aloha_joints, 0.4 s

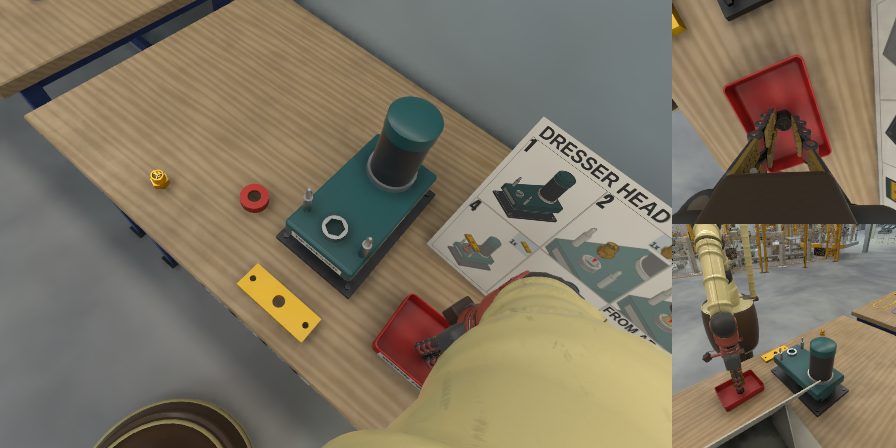R joints 7 31 28 79 0 41 -92, 669 -79 902, 1 0 -100, 100 -10 1, 23. Torso joints 262. Camera 424 10 1514, 36 27 -89, 79 -60 13
[0.125, 0.545, 0.484, 1.384, 0.004, 0.714, -1.602, 0.18, 0.262]

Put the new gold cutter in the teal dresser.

[0.125, 0.546, 0.484, 1.382, 0.004, 0.715, -1.603, 0.28, 0.262]
